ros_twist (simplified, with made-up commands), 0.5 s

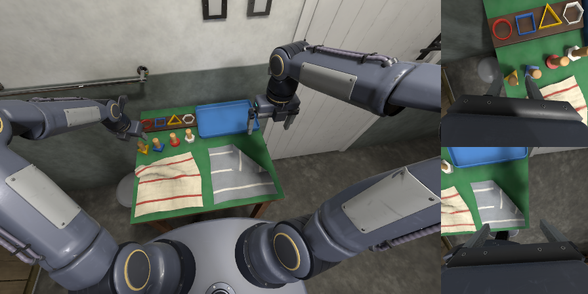R 389 -217 247, 0 0 -100, 0 -100 0, 110. L 539 251 95, 29 -8 -95, -29 -96 0, 47. Base. Camera 43 -11 699, 55 -8 -83, -15 -99 0

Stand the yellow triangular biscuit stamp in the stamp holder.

right_twist: {linear: {x: 0.000, y: 0.000, z: 0.000}, angular: {x: 0.00, y: 0.00, z: 0.00}}
right_gripper: {position: 0.110}
left_twist: {linear: {x: -0.010, y: 0.007, z: -0.093}, angular: {x: -0.02, y: 0.00, z: 0.00}}
left_gripper: {position: 0.047}
cmd_vel: {linear: {x: 0.000, y: 0.000}, angular: {z: 0.000}}
